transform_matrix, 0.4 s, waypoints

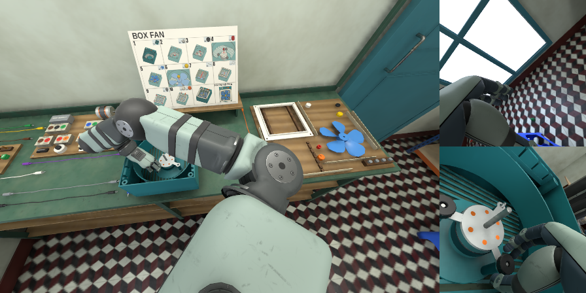R 472 -138 60, 0 1 -100, -100 -8 0, 31, tips 13 17 105, 20 61 105, 6 62 106, -8 34 55. L 141 588 170, 0 0 -100, -63 -78 0, 81, tips 13 10 103, 18 -89 104, 3 -89 105, -11 -90 102. Base. Head -57 57. Camera 92 -58 638, 29 -46 -84, -84 -54 0
right matrix: 0.076 -0.997 0.003 0.472 -0.997 -0.076 0.007 -0.138 -0.007 -0.004 -1.000 0.060; gripper: 0.031; thumb: 0.013 0.017 0.105; index: 0.020 0.061 0.105; middle: 0.006 0.062 0.106; ring: -0.008 0.034 0.055
left matrix: 0.778 -0.628 0.000 0.141 -0.628 -0.778 -0.001 0.588 0.001 0.001 -1.000 0.170; gripper: 0.081; thumb: 0.013 0.010 0.103; index: 0.018 -0.089 0.104; middle: 0.003 -0.089 0.105; ring: -0.011 -0.090 0.102
base: 0.000 0.000 0.000
head: -1.000 0.999

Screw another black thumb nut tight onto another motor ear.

right matrix: 0.810 -0.586 0.005 0.472 -0.587 -0.810 0.009 -0.137 -0.001 -0.010 -1.000 0.061; index: 0.020 0.060 0.105
left matrix: 0.778 -0.628 0.000 0.141 -0.628 -0.778 -0.003 0.590 0.002 0.002 -1.000 0.168
